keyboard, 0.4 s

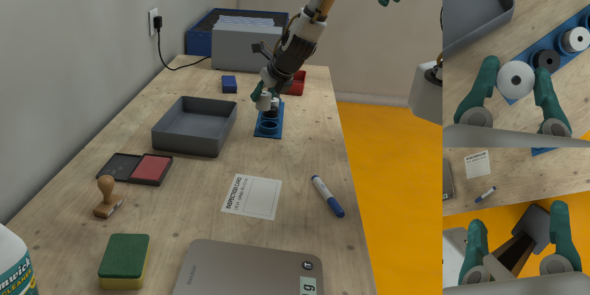R 389 120 980, -55 82 -16, 9 25 96, 72. L 124 376 1018, -31 82 48, 84 0 54, 38. Camera 484, 2 47 88, 100 -4 0

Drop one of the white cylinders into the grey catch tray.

L> a88 r4 w19 i1 q1 x10
